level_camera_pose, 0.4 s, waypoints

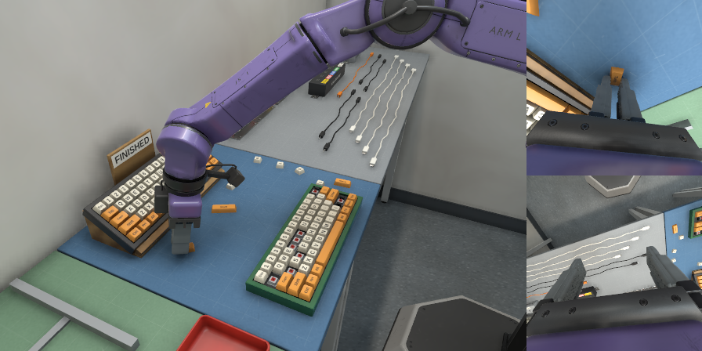R 377 175 870, 0 100 0, -54 0 -84, 94. L -148 480 496, -17 98 -4, 24 0 -97, 14. Camera 1320, 0 56 83, 100 0 0
R594544468500600500446500416094 L463620374483598496524500403014

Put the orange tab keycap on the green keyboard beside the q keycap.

L464615373483598498512500401011
